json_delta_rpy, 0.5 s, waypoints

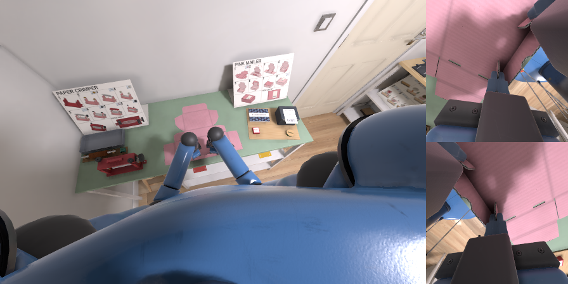R 411 -98 853, 5 0 -100, 95 -32 5, 3. L 411 26 853, 5 0 -100, -95 -32 -5, 3. Base. Camera 88 -14 1668, 42 -10 -90, -22 -97 0

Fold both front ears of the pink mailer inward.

{"right": {"position": {"x": 30.8, "y": -32.0, "z": 0.7}, "rotation": {"roll": 2.8, "pitch": 1.0, "yaw": -56.3}, "grip": 0.32}, "left": {"position": {"x": 31.0, "y": 31.7, "z": 0.9}, "rotation": {"roll": -2.5, "pitch": 1.1, "yaw": 56.4}, "grip": 0.31}, "base": {"forward": 0.1, "left": 0.0, "turn_left": 0.0}}
